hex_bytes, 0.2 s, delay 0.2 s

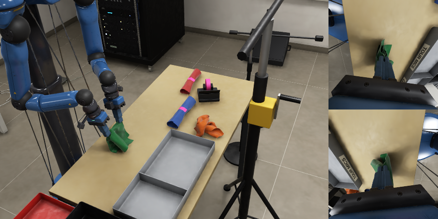R -336 1046 1214, 28 96 0, -86 25 45, 2. L -287 1046 1313, 15 96 -23, 86 -24 -45, 3. Base. Camera 1165, -4 60 80, 100 6 0

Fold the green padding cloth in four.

8018378107C77FE808F4F7FF7C98128397FE7FBFD9800800800
